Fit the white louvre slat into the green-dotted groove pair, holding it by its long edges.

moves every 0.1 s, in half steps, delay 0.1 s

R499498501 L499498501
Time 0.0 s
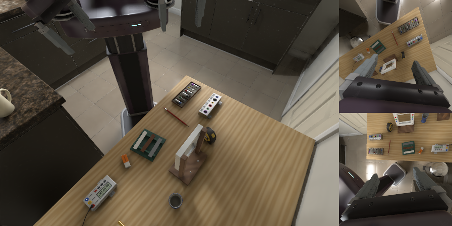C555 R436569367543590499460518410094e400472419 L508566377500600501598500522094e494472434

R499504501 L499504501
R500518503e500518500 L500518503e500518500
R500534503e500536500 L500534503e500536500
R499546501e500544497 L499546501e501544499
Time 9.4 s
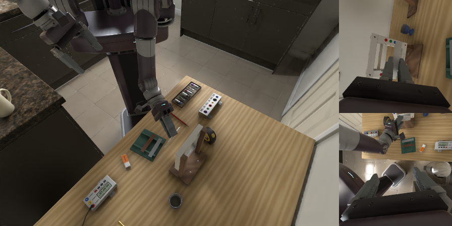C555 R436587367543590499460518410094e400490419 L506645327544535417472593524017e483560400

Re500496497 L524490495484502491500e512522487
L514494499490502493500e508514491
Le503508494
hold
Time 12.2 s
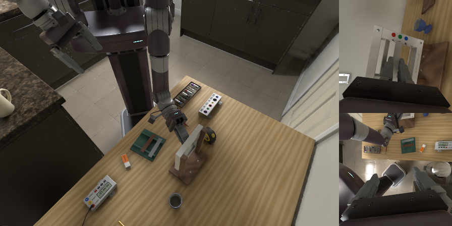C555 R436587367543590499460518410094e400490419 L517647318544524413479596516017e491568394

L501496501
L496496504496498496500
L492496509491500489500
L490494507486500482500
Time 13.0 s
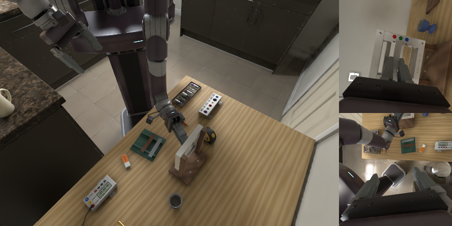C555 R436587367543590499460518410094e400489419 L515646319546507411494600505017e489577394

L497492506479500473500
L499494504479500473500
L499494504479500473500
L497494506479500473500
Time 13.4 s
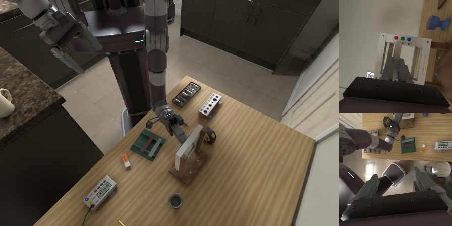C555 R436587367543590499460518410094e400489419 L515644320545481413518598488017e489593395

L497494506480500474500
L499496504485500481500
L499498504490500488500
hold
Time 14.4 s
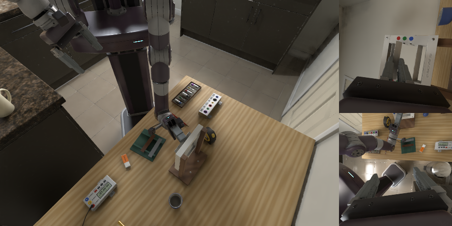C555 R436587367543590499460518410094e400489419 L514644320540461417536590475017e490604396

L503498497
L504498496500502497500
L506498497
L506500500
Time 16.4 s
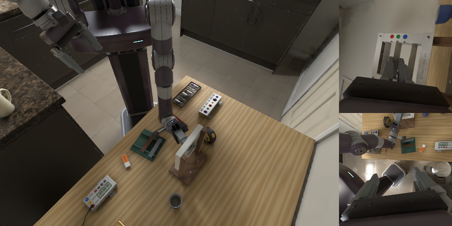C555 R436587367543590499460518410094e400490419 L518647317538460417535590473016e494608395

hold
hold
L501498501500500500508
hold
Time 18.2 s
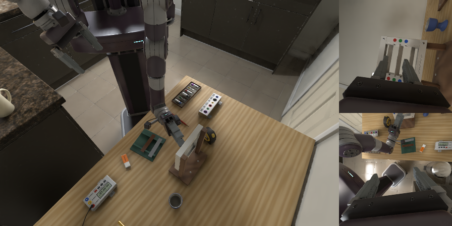C555 R436587367543590499460518410094e400489419 L509645324544485411514599491055e484584395

L463456531530498538524
L473466524521498527500
L485480513512498516500
hold
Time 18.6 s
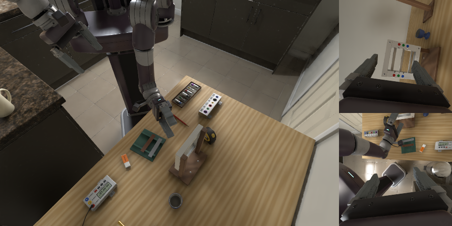C555 R436587368543590499460518410094e400490419 L502637330545513412490599509094e479562399

hold
hold
hold
hold
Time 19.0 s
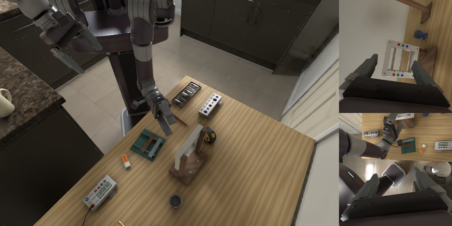C555 R436587367543590499460518410094e400490419 L502637330545515412488599510094e479562399

hold
hold
hold
hold
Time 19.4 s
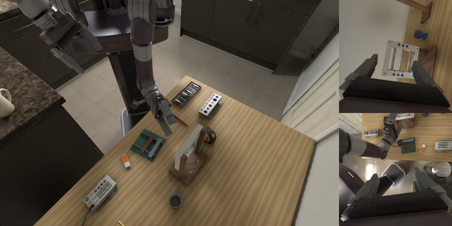C555 R436587367543590499460518410094e400490419 L501637330545514412488599510094e479562399

hold
hold
hold
hold
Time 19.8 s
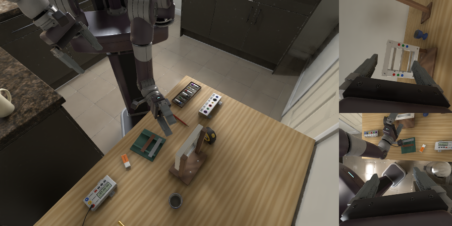C555 R436587367543590499460518410094e400490419 L501637330545514412488599510094e479562399

done
